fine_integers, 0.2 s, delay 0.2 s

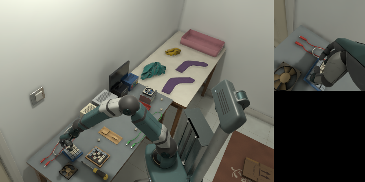R 589 -211 112, 0 31 -95, 66 -72 -23, 12, tips 18 28 106, 18 66 108, 6 44 74. Base. Camera 492 653 1388, -24 -70 -68, -97 23 10
58922,-21084,11201,-26613,-9951,-1637,1157,1752,2797,10612,1782,6551,10764,617,4356,7439,0,0,0

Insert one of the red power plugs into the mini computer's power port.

58084,-27181,9248,-26274,-8128,-591,1166,1713,2769,10597,1781,6544,10767,612,4357,7501,36,0,3
